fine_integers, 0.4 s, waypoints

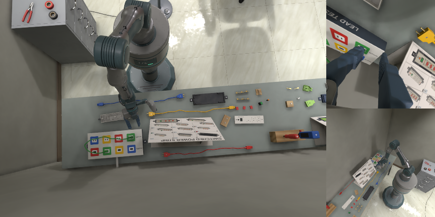R 561 -92 106, 56 6 -82, -22 97 -8, 41. Base. Camera 652 56 1307, -14 2 -99, 11 99 1
56145,-9233,10581,-3172,25188,-151,4134,0,0,0

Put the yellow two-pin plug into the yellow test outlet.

53587,-4937,10581,-8571,27488,-1233,4134,0,2,0
